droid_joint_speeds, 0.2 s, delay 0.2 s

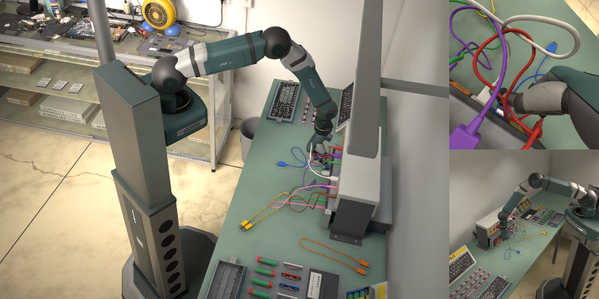R joints 32 69 80 31 -153, 529 -325 70, 31 -52 -80, -41 68 -60, 0, tips 67 40 114, 20 46 120, 5 40 64. Torso joints 837. Base. Camera -527 -981 1255, 46 56 -69, 77 -63 0

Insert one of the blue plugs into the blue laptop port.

[0.00, -0.01, 0.01, -0.01, 0.00, 1.00, 0.000, 0.000, 0.000, 0.000, 0.000, 0.000, 0.000, 0.000, 0.000, 0.000, 0.000, 0.000, 0.00]
